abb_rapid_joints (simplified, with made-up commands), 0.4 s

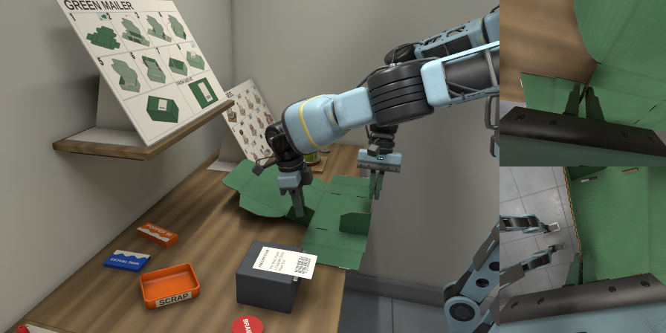R joints 75 27 -106 105 60 -59 -3, 338 -50 807, 3 21 -98, 100 -1 3, 4. L joints 81 5 -108 41 103 -72 33, 517 100 808, -21 -5 -98, -1 -100 5, 12. Torso joints 513. Base. Camera 363 966 1286, 29 -88 -38, -95 -31 -2
T_ROB_R: MoveAbsJ [74.7,26.9,-106.2,105.2,60.1,-59.2,-3.2], v10, fine, tool0;
T_ROB_R: g_MoveTo 3.6;
T_ROB_L: MoveAbsJ [80.7,5.4,-107.8,41.1,102.6,-72.4,33.2], v10, fine, tool0;
T_ROB_L: g_MoveTo 12.1;
Set_torso [513.5];
Set_base [0.0,0.0,0.0];

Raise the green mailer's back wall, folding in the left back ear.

T_ROB_R: MoveAbsJ [74.7,26.8,-106.2,104.9,60.5,-59.0,-4.0], v10, fine, tool0;
T_ROB_R: g_MoveTo 5.5;
T_ROB_L: MoveAbsJ [79.9,1.4,-108.2,34.3,102.9,-75.7,31.9], v80, fine, tool0;
T_ROB_L: g_MoveTo 11.9;
Set_base [0.1,0.1,0.0];
